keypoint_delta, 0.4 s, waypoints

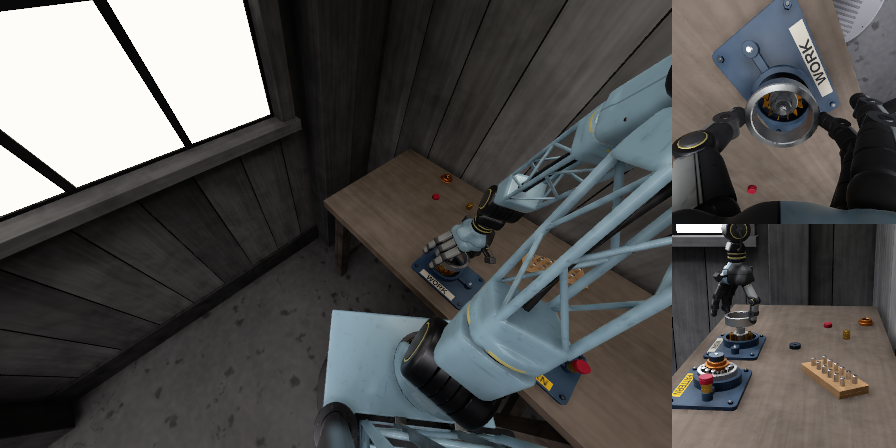R 427 714 378, 0 100 0, -100 0 -8, 93, tips 0 -62 176, 30 94 177, 0 55 178, -30 94 176. Base. Camera 1689, 0 81 58, 100 0 0

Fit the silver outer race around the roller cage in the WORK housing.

R499532501485500500515501501t500534496i500500500m500451488r500500500 B500500500
